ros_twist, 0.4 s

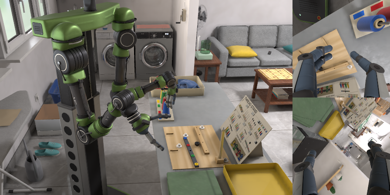R 541 -170 1230, 62 61 -50, -20 73 65, 126, tips 0 -75 146, 12 74 147, -12 74 147. L 270 495 987, 0 -2 -100, -5 100 -2, 45, tips 0 32 146, 12 -30 146, -12 -30 147. Base. Camera 1007 -1124 1932, -45 77 -45, 87 50 0

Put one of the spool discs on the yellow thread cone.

right_twist: {linear: {x: 0.000, y: 0.000, z: 0.000}, angular: {x: 0.00, y: 0.00, z: 0.00}}
right_gripper: {position: 0.126}
right_thumb: {thumb_x: 0.000, thumb_y: 0.000, thumb_z: 0.000}
right_index: {index_x: 0.000, index_y: 0.000, index_z: 0.000}
right_middle: {middle_x: 0.000, middle_y: 0.000, middle_z: 0.000}
left_twist: {linear: {x: 0.135, y: -0.166, z: -0.086}, angular: {x: -0.01, y: 0.01, z: 0.05}}
left_gripper: {position: 0.045}
left_thumb: {thumb_x: 0.000, thumb_y: 0.000, thumb_z: 0.000}
left_index: {index_x: 0.000, index_y: 0.000, index_z: 0.000}
left_middle: {middle_x: 0.000, middle_y: 0.000, middle_z: 0.000}
cmd_vel: {linear: {x: 0.000, y: 0.000}, angular: {z: 0.000}}
